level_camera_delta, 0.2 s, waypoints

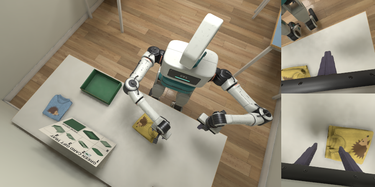R 158 1111 126, 2 100 -2, -77 3 64, 78. L 425 1015 156, 0 100 0, 73 0 -68, 0. Base. Camera 1196, 2 93 36, 100 -3 0

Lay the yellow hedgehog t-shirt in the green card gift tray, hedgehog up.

R454476538496500495532 L500500500500500500501 B500500500
